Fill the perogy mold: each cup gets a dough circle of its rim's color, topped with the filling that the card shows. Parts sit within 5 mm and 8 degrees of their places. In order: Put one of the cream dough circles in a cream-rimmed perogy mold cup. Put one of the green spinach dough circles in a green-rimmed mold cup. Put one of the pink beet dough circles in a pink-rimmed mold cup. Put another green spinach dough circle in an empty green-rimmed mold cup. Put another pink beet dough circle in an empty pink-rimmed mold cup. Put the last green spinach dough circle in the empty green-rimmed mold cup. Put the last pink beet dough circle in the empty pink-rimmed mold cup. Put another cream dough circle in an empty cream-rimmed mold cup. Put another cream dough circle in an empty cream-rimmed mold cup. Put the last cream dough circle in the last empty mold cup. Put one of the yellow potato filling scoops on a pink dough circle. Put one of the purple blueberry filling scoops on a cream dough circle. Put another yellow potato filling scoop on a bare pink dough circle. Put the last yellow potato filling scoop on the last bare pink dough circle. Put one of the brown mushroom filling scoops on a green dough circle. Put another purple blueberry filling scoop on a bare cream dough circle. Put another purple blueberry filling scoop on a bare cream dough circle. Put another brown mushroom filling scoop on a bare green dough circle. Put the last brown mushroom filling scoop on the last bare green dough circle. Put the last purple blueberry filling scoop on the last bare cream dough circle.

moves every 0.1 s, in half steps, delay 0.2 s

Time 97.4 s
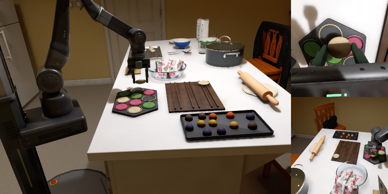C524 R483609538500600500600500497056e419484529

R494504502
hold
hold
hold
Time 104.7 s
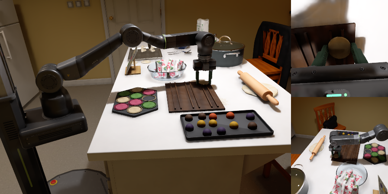C524 R571618544500600501600500497053e479546538

R497498500499500498516
hold
R496498501500500500500
hold
hold
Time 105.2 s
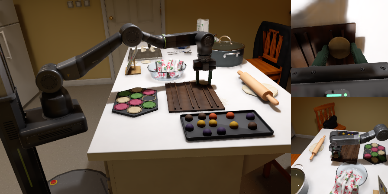C524 R571618544500600500600500497052e479545538

hold
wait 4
R498498501500500500497
hold
R497498500
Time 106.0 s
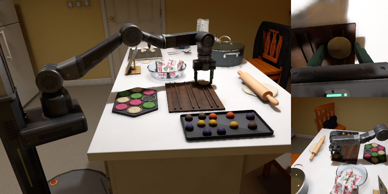C524 R571618544500600500600500497069e479545538

hold
R497498500500500500497
hold
R497498500500500500497
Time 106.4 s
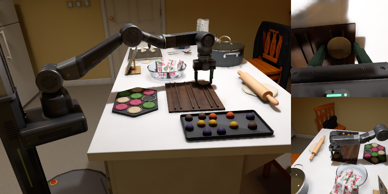C524 R571618544500600500600500497063e479546538

R497498500
R497498500500500500497
hold
hold
